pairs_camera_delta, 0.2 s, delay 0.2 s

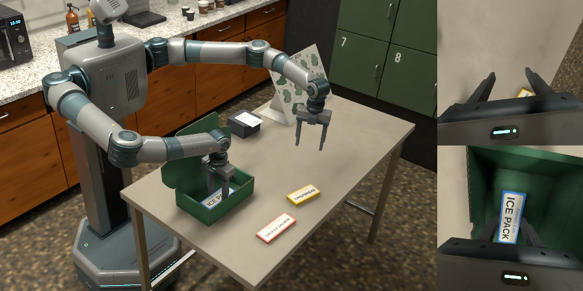R -3 199 1703, -1 82 57, -74 -39 55, 58. L 372 -4 1814, -1 82 57, 94 21 -28, 85. Base. Camera 1155, 1 -82 -57

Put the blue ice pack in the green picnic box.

R: position x=+0 y=+0 z=+0 grip=+20 | L: position x=+0 y=+0 z=+0 | base forward=+0 left=+0 turn_left=+0.0
